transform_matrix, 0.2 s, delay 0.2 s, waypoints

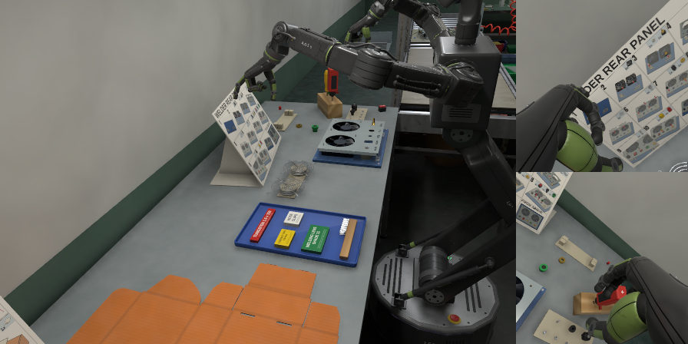R 401 -269 330, 0 -2 -100, 100 -1 0, 36, tips 15 21 124, 23 72 126, 6 72 125, -10 40 66, -22 39 59. L 638 274 293, -3 0 -100, -100 1 3, 61, tips 15 -5 124, 19 -31 88, 4 -132 118, -9 -33 68, -19 -34 62. Base. Camera 187 1458 690, 33 -82 -47, -94 -34 -7
right matrix: 0.008 1.000 0.001 0.401 1.000 -0.008 -0.024 -0.269 -0.024 0.002 -1.000 0.330; gripper: 0.036; thumb: 0.015 0.021 0.124; index: 0.023 0.072 0.126; middle: 0.006 0.072 0.125; ring: -0.010 0.040 0.066; little: -0.022 0.039 0.059
left matrix: -0.006 -1.000 -0.031 0.638 -1.000 0.007 -0.004 0.274 0.004 0.031 -1.000 0.293; gripper: 0.061; thumb: 0.015 -0.005 0.124; index: 0.019 -0.031 0.088; middle: 0.004 -0.132 0.118; ring: -0.009 -0.033 0.068; little: -0.019 -0.034 0.062
base: 0.000 0.000 0.000

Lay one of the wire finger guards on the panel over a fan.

right matrix: 0.010 1.000 0.000 0.392 1.000 -0.010 -0.028 -0.271 -0.028 0.000 -1.000 0.333; gripper: 0.037; thumb: 0.015 0.020 0.124; index: 0.024 0.073 0.125; middle: 0.006 0.073 0.126; ring: -0.010 0.040 0.065; little: -0.021 0.039 0.059
left matrix: -0.007 -1.000 -0.023 0.628 -1.000 0.007 -0.002 0.272 0.002 0.023 -1.000 0.300; index: 0.019 -0.031 0.089; ring: -0.010 -0.033 0.067; little: -0.018 -0.034 0.062
base: -0.045 -0.014 0.000
